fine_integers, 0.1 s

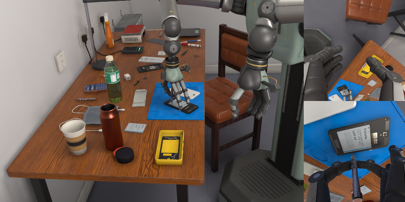R 491 -174 58, 6 1 -100, -22 97 0, 5, tips 0 -13 129, 23 81 144, 0 10 131, -23 81 144. L 472 291 216, 18 0 -98, 98 -2 18, 52, tips 0 36 145, 23 -34 146, 0 -34 146, -23 -34 146. Base. Camera 1056 971 770, -33 -80 -49, -90 42 -8
49117,-17366,5779,-3467,30602,91,506,0,-1303,12894,2303,8065,14447,0,973,13065,-2303,8096,14430,47180,29124,21589,21437,21125,2020,5249,0,3591,14520,2303,-3420,14641,0,-3428,14648,-2303,-3447,14625,0,0,0

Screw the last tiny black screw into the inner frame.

49308,-17340,5610,4573,30472,-169,0,0,818,11231,2303,8152,14386,0,-2310,9826,-2303,8152,14387,47222,29146,21607,21434,21123,2017,5233,0,3600,14512,2303,-3430,14634,0,-3405,14656,-2303,-3428,14670,8,-1,1
